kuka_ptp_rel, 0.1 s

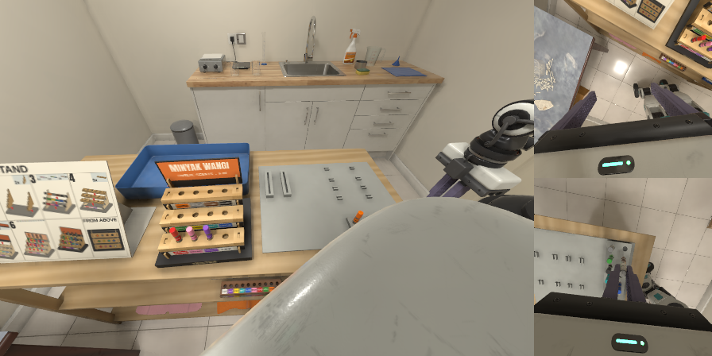R joints 80 140 -88 117 -85 82 -80, 96 -593 160, 0 0 -100, -83 55 0, 15. L joints 115 68 -88 111 -72 110 -133, 380 330 324, 0 0 -100, 0 -100 0, 128. Torso joints 393. Base. Head -37 45. Camera 135 -49 565, 56 -43 -71, -60 -80 0

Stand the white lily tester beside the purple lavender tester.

R: PTP_REL {A1 0.23, A2 -1.49, A3 1.20, A4 3.34, A5 -0.15, A6 0.86, A7 4.95}
R: GRIP(0.0)
L: PTP_REL {A1 0.19, A2 -0.14, A3 0.10, A4 -0.21, A5 0.16, A6 0.25, A7 0.01}
SET_torso({t1 -2.0})
